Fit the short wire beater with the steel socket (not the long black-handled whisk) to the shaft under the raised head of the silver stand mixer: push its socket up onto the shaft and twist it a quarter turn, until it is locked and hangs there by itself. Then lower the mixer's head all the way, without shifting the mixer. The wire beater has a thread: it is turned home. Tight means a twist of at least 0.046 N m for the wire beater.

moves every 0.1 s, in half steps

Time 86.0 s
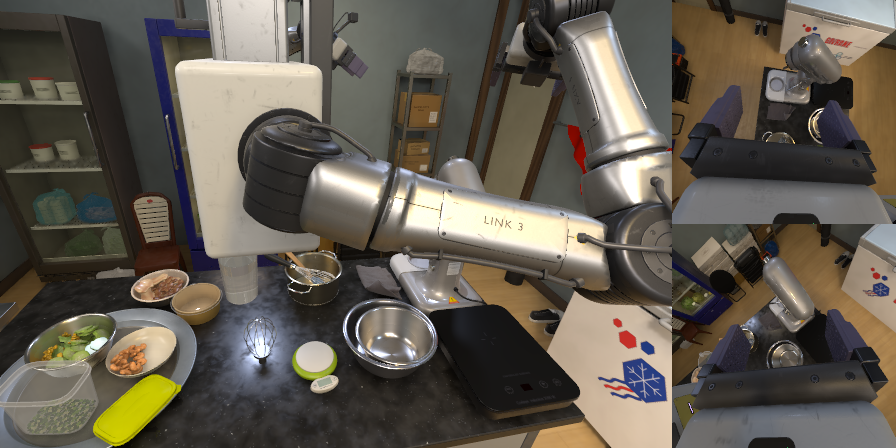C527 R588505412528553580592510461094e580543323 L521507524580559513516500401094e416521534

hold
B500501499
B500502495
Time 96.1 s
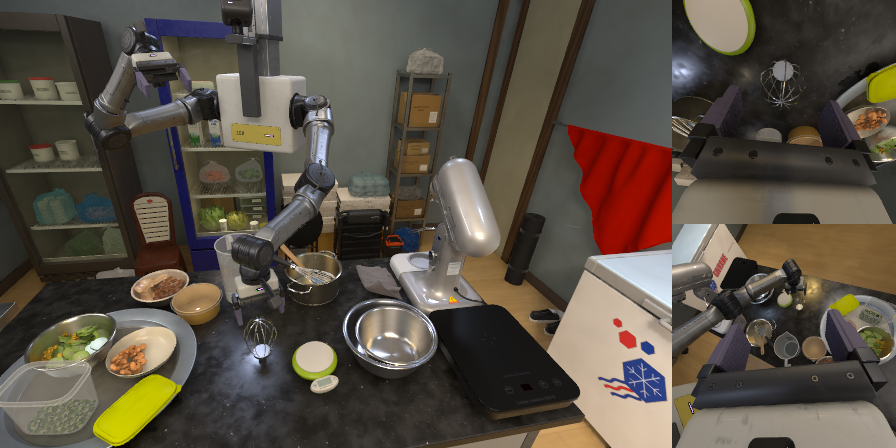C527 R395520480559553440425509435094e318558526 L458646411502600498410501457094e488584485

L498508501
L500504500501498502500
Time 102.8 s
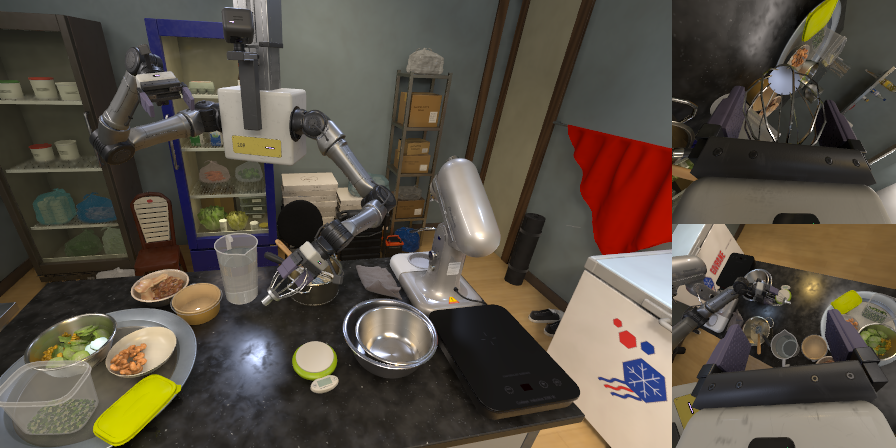C527 R395532480559553440425510435094e318570526 L474640442427558465461422451086e546616527

L546484558484482530500
L548484561484482530500e541512605
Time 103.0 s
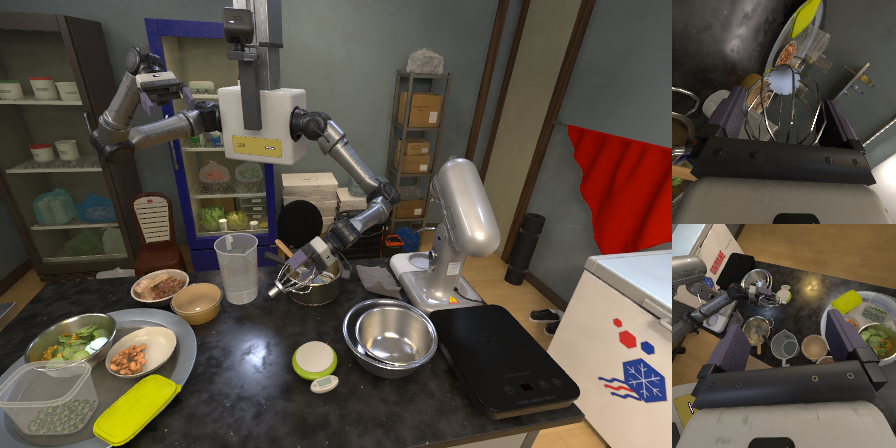C527 R395532480559553440425510435094e318570526 L479638448424548456473416454086e552616537

L552484564481482529500
L555486567481480529500
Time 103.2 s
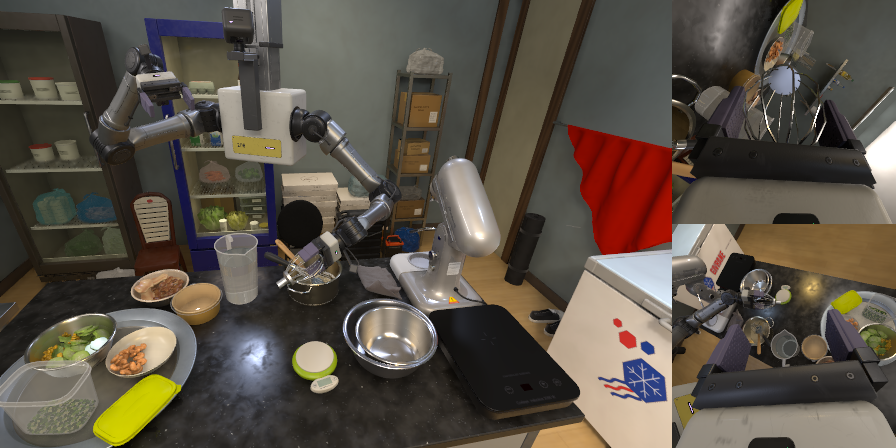C527 R395532480559553440425510435094e318570526 L483637453423540450482411457086e556618549

L560486571482478527500
L562488574481476525500
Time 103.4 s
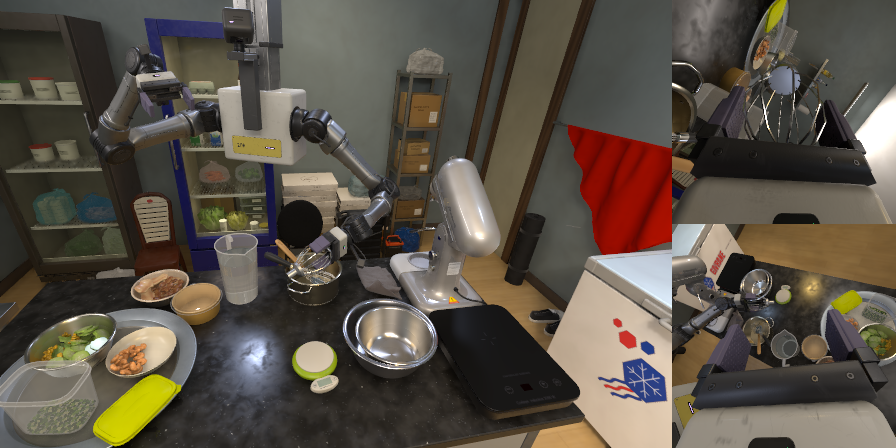C527 R395532480559553440425510435094e318570526 L491635462424526440497407464086e557619562

L565490579480474523500e451548649
L569490581478474522500e424552649
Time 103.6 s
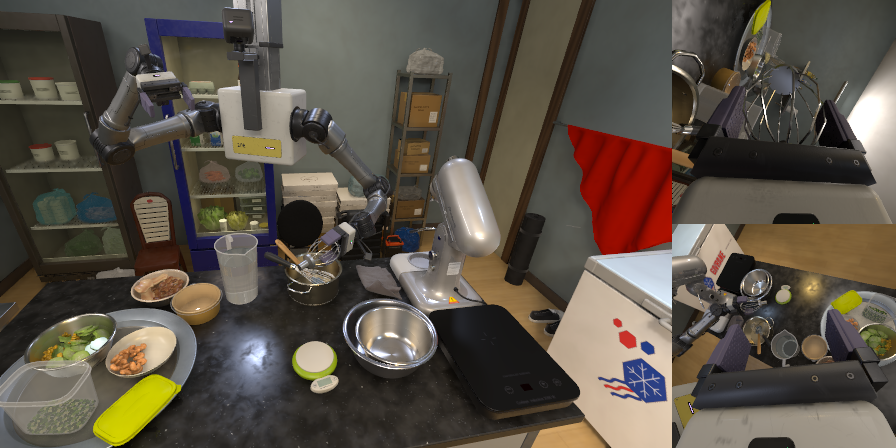C527 R395532480559553440425510435094e318570526 L499634471429515431508405471086e553624578

L572490582479474519500e409546641
L573492584479474519500
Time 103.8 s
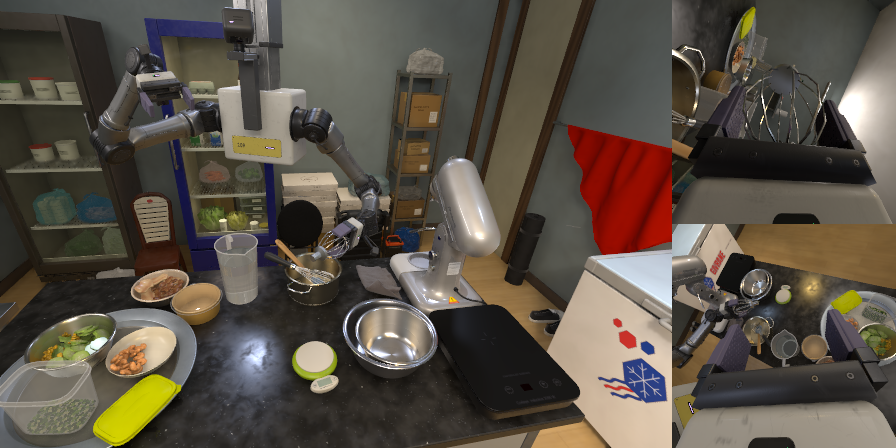C527 R395532480559553440425510435094e318570526 L507632479435506424516404479086e544628593

L573494584480474516500
L573494584480472513500
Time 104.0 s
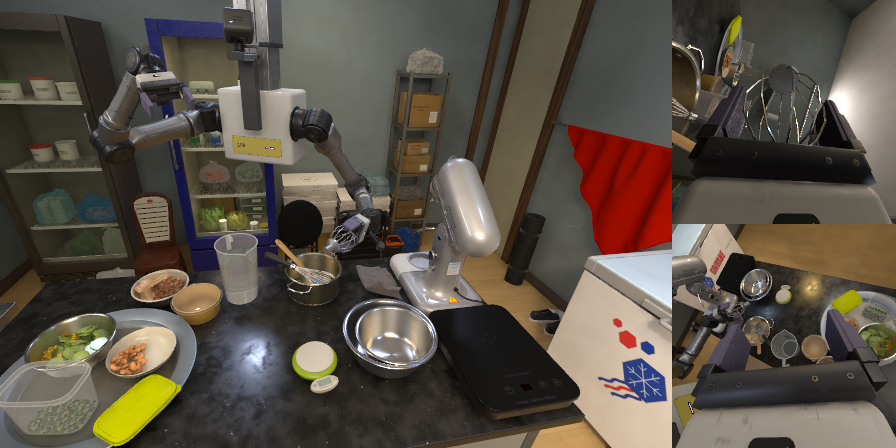C527 R395532480559553440425510435094e318570526 L515632488443497418522403488086e534631605

L575494582479472512500
L575494582479474512500
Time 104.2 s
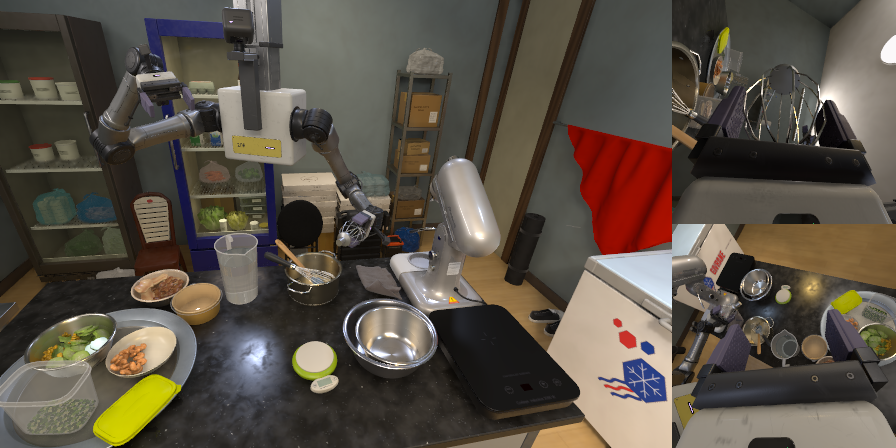C527 R395532480559553440425510435094e318570526 L523631497452489413527404497086e523632614

L575494582478474510500
L576496581478474507500
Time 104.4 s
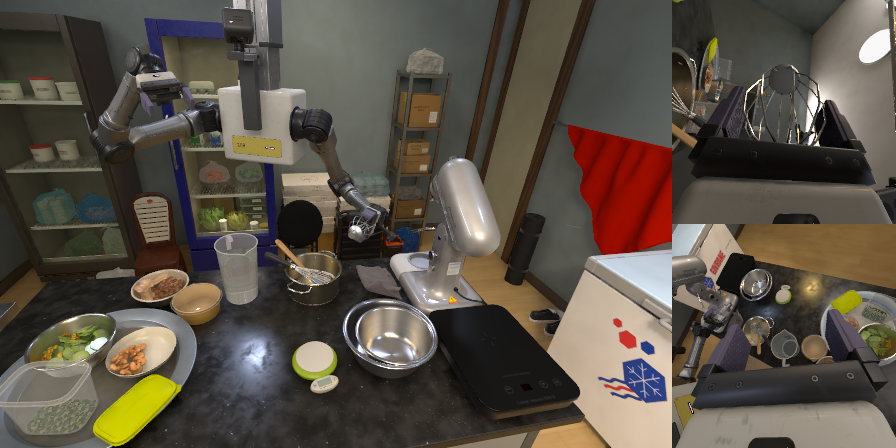C527 R395532480559553440425510435094e318570526 L531630506461481410529405507086e514632620

L576496581479474505500
L578498580479472505500
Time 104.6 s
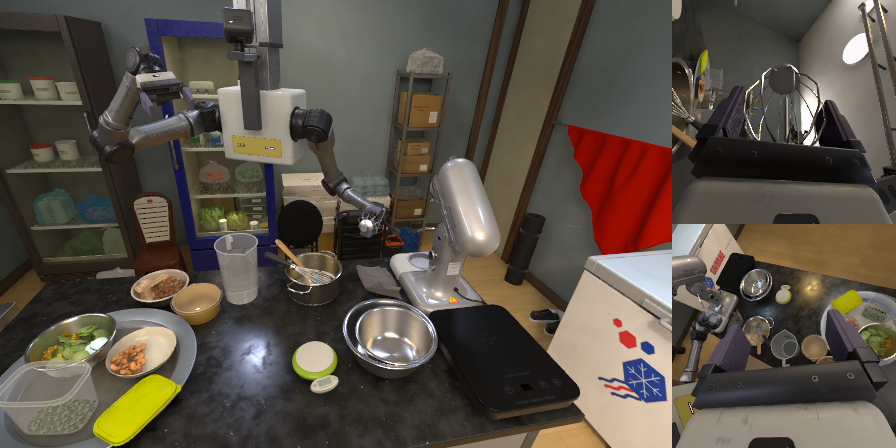C527 R395532480559553440425510435094e318570526 L540630515470475408529406517086e507632623

L580498579478472503500e441512499
L581498578475474502500
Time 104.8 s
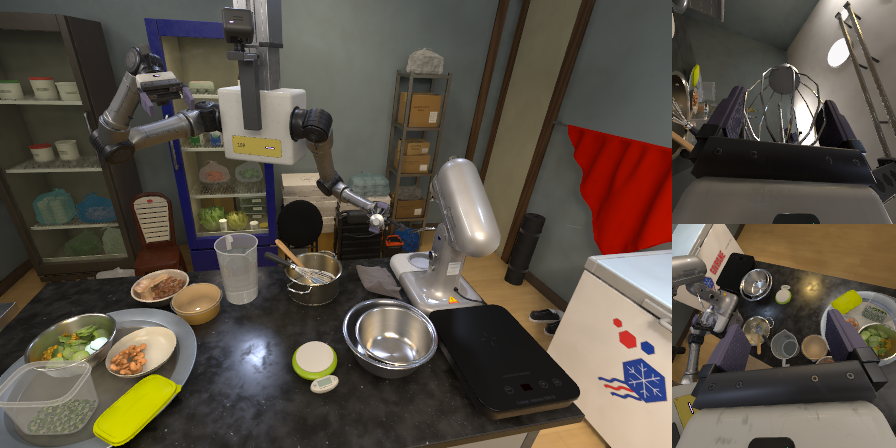C527 R395532480559553440425510435094e318570526 L548629524480468407527407527086e501633624

L582496575474474501500
L586496575474472498500
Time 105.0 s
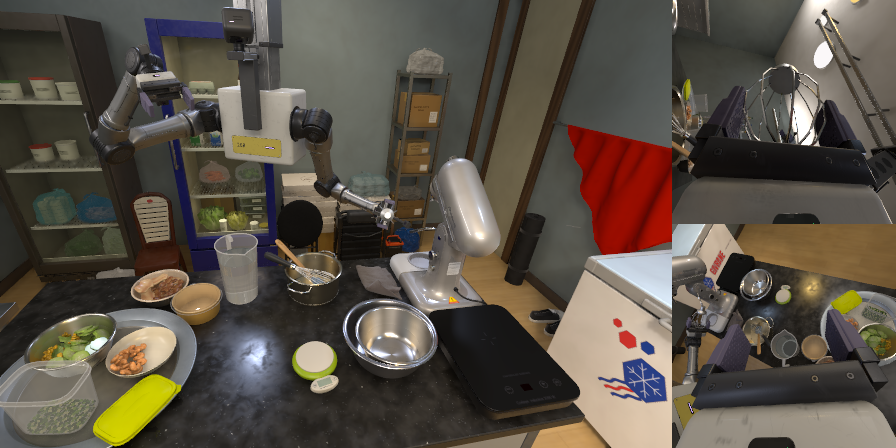C527 R395532480559553440425510435094e318570526 L557629532489460409523410537086e498634623

L585496573473472496500
L588498571472474495500
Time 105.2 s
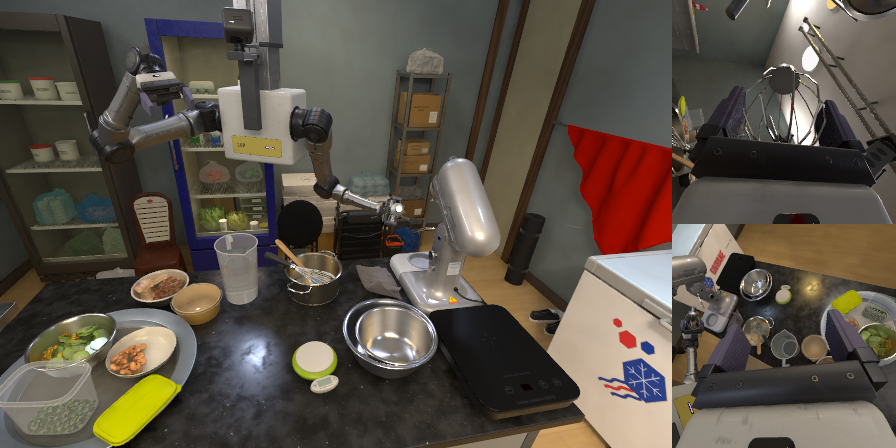C527 R395532480559553440425510435094e318570526 L567628540497452412517414547086e498635621

L587496565469476494500
L588494559468476492500
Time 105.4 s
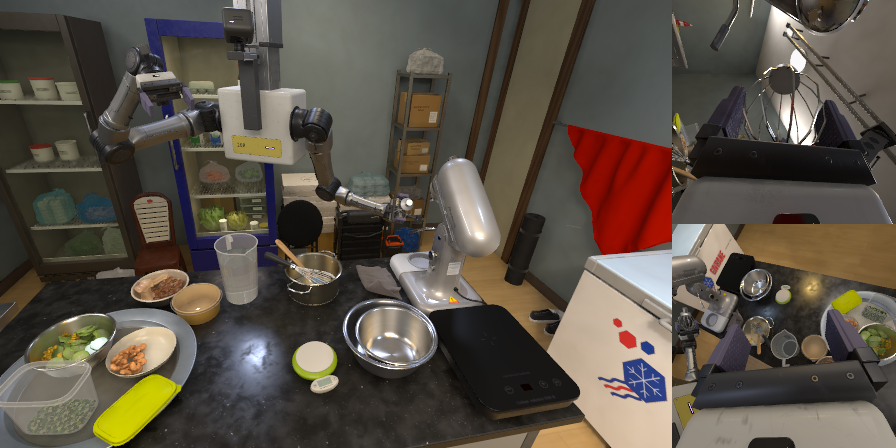C527 R395532480559553440425510435094e318570526 L576627547503443418510419557086e500637617

L579496550470478491500
L573496540471480493500
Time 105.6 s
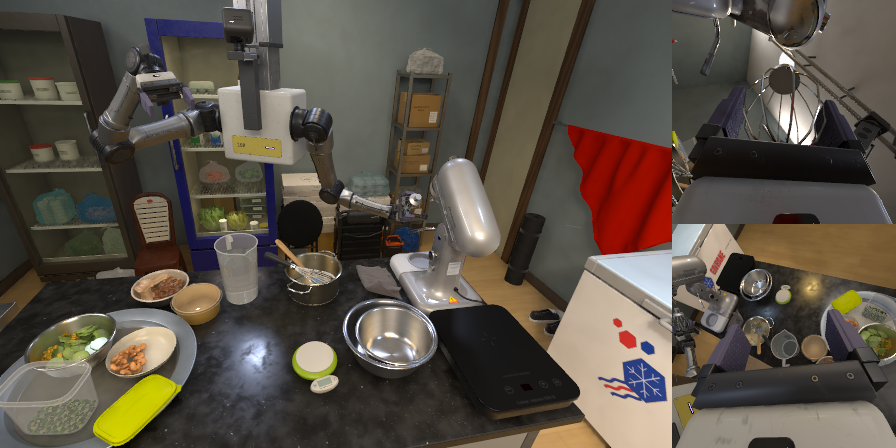C527 R395532480559553440425510435094e318570526 L585626553508435425502424566086e504639613

L564496531474484493500
L553496522477488494500
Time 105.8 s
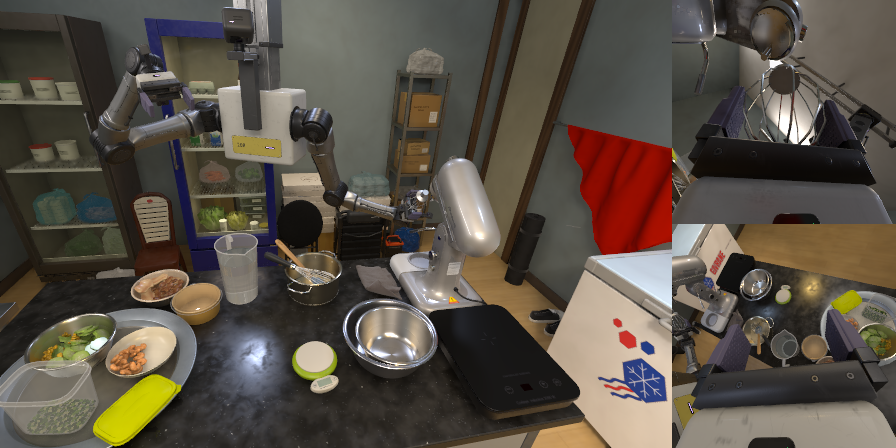C527 R395532480559553440425510435094e318570526 L590626556510430430498429571086e508640609

L541498514481490493500
L532498508484492494500
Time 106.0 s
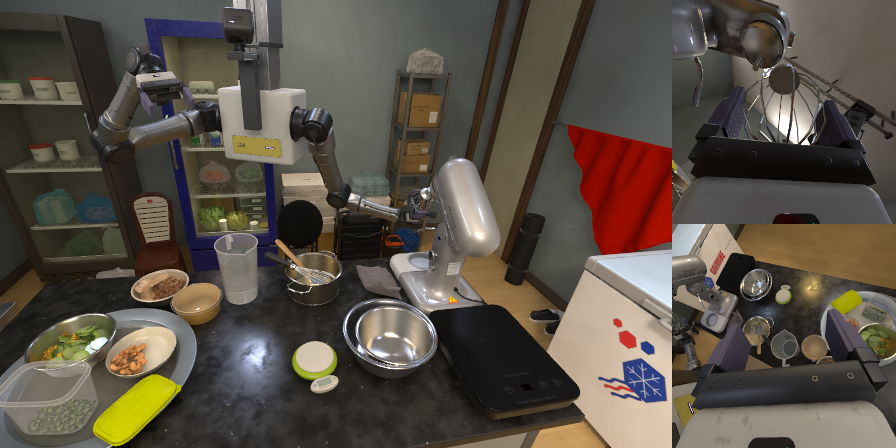C527 R395532480559553440425510435094e318570526 L595625558510424436492435576086e512640605

L521498505488496496500
hold
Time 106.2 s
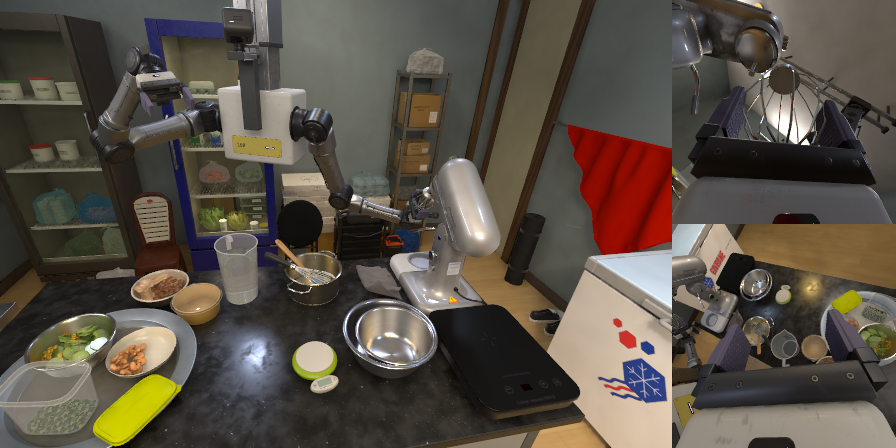C527 R395532480559553440425510435094e318570526 L597625559510421439490438578086e515641602

L502500499
hold
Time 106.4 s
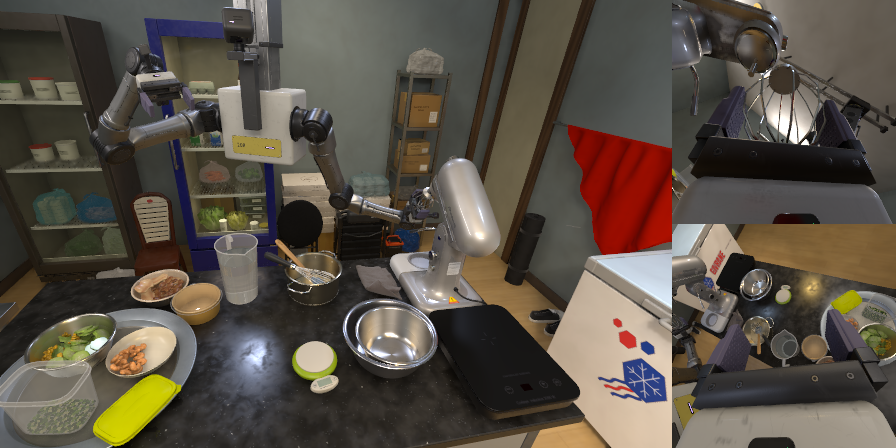C527 R395532480559553440425510435094e318570526 L597625559510421439491438578086e515641602

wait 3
L500500500
hold
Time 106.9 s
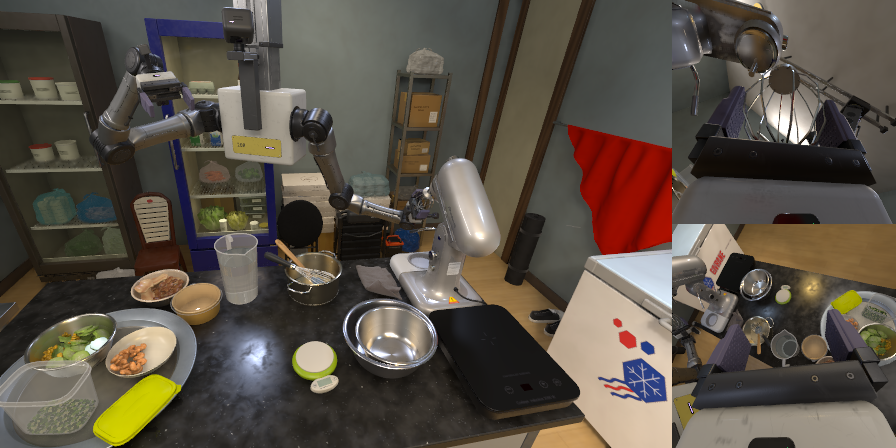C527 R395532480559553440425510435094e318570526 L597625558510421439491438578086e515641602

hold
hold
L492518481
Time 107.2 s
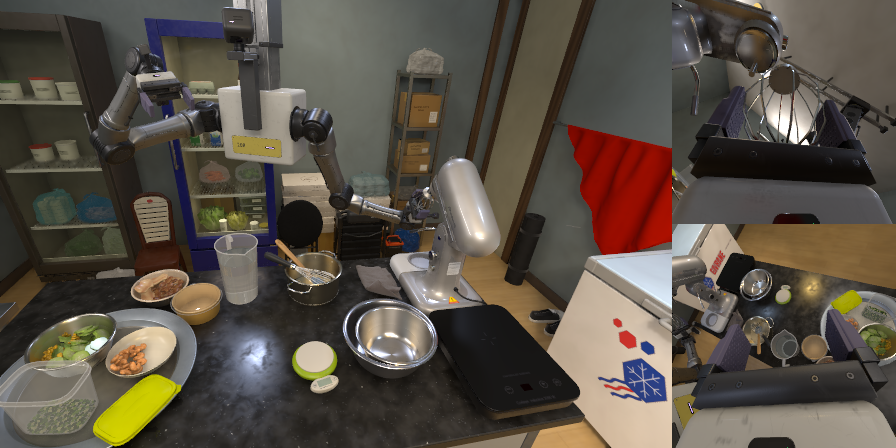C527 R395532480559553440425510435094e318570526 L597625558510421439491438578086e515641602

L483536463
L478542457
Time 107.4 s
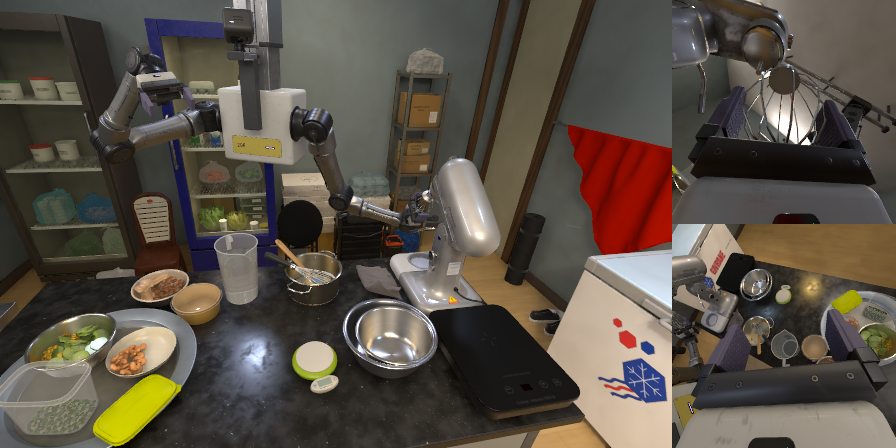C527 R395532480559553440425510435094e318570526 L596629555510421439491438578086e514642599

L480534460
L487524466
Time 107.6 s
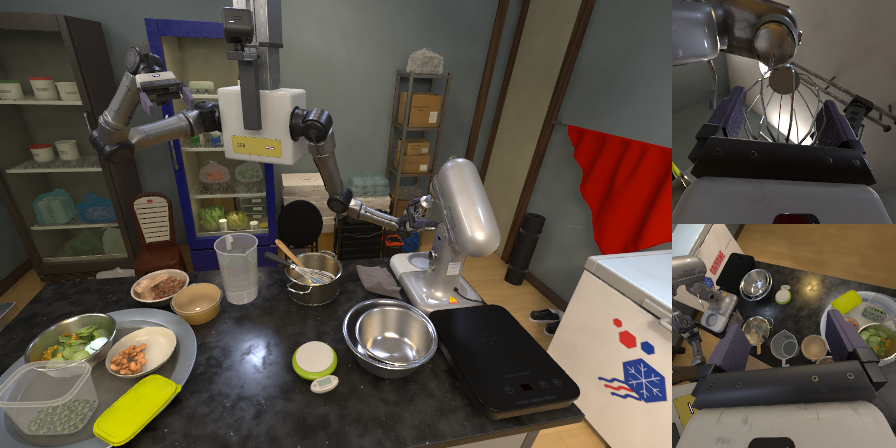C527 R395532480559553440425509435094e318570526 L593633551510421439491439578086e513643597

L490512471
L494502477
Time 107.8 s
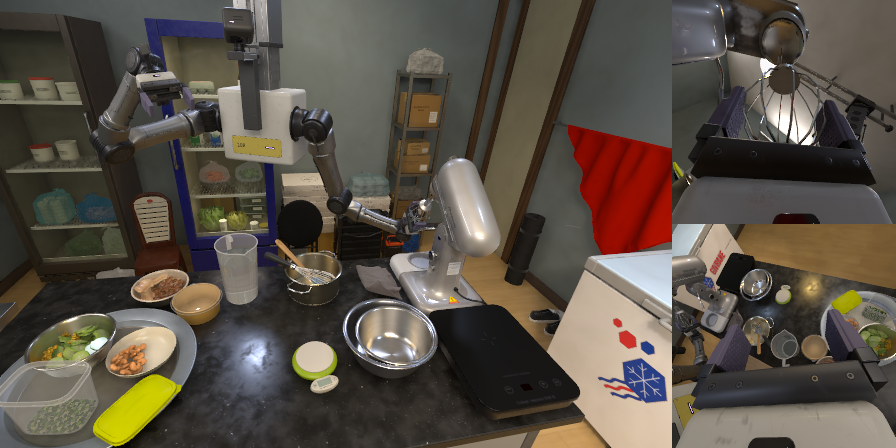C527 R395532480559553440425510435094e318570526 L592635548510421439491438578086e513644595

L498494482
L500490486
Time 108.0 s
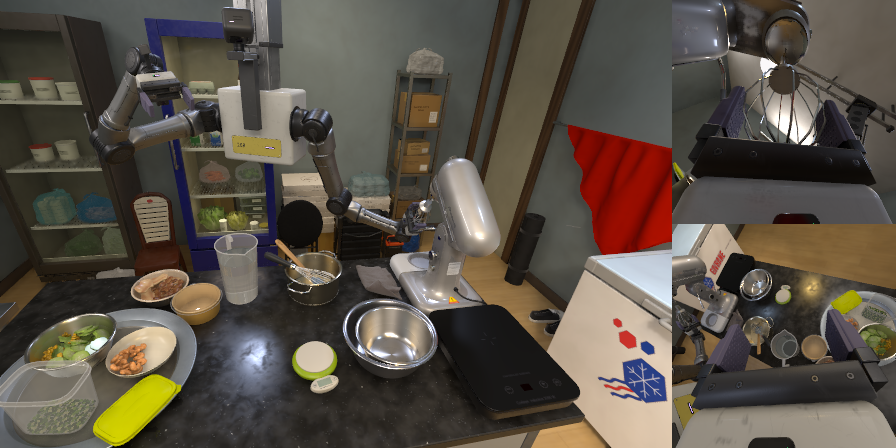C527 R395532480559553440425509435094e318570526 L592634546510421439491438578086e513644594

L502488489
L502490492
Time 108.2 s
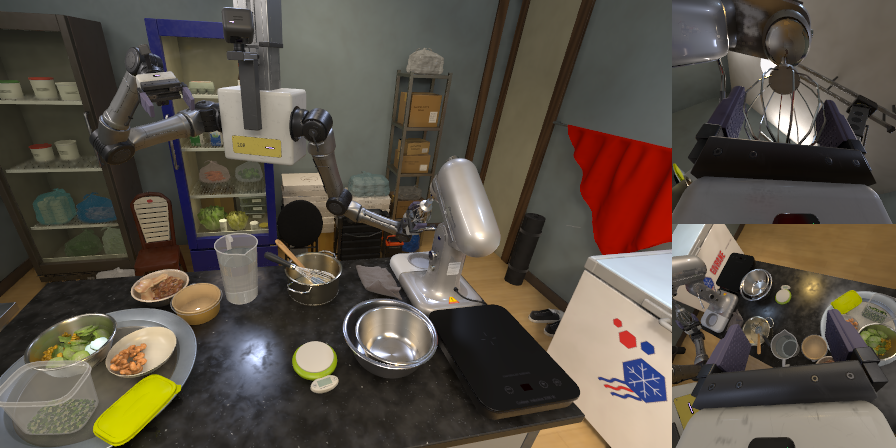C527 R395532480559553440425510435094e318570526 L592633544510421439491438578086e513644594

L502488492
L502488492
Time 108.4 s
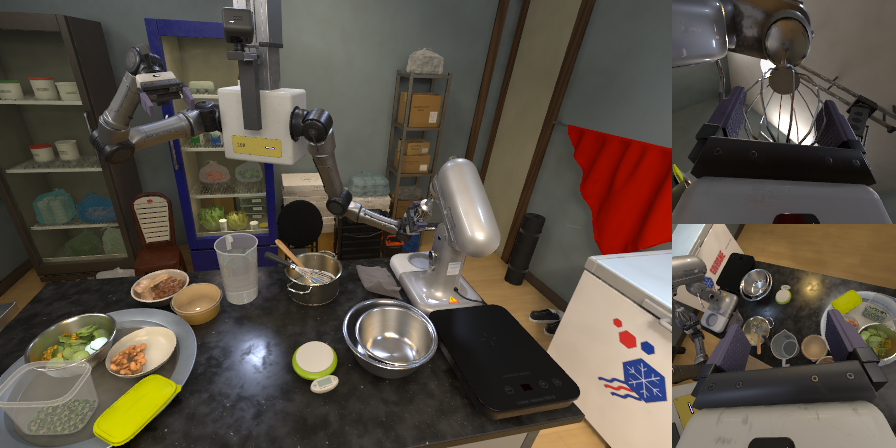C527 R395532480559553440425510435094e318570526 L592632544510421439491438578086e512644594

L503490493
hold
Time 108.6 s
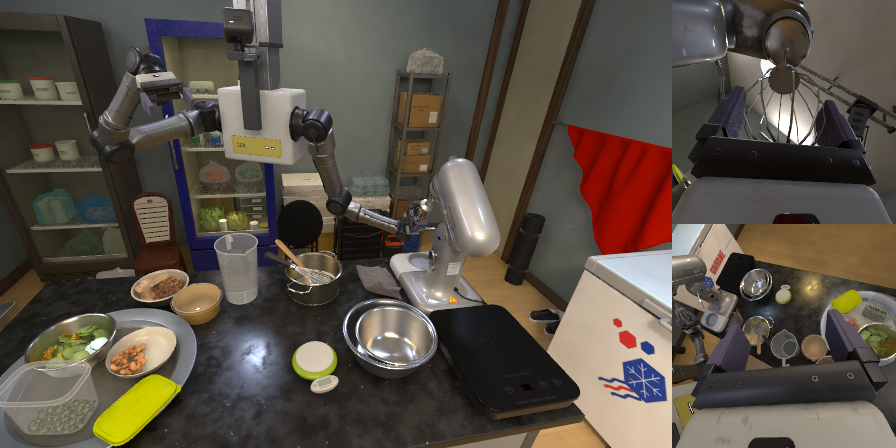C527 R395532480559553440425510435094e318570526 L592632544510421439491438578086e512644594

L503490491499498498500
L503488493502486489500
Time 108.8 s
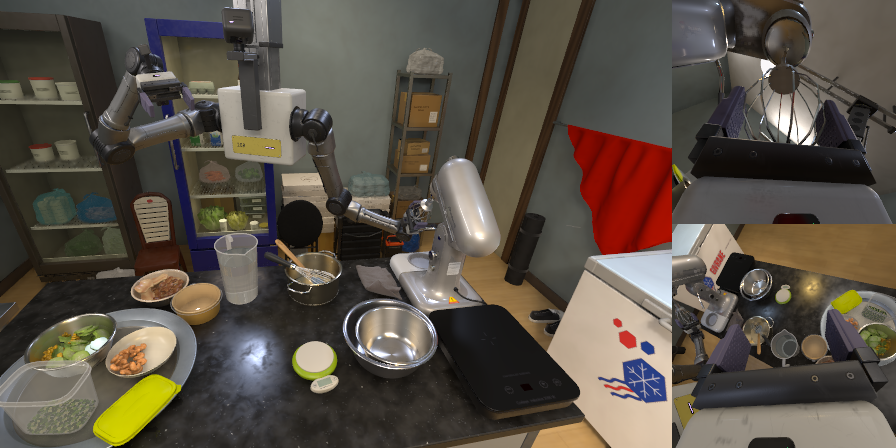C527 R395532480559553440425510435094e318570526 L592632544510421439491438578086e512644594

L502490492503472479500
L503490493505458468500
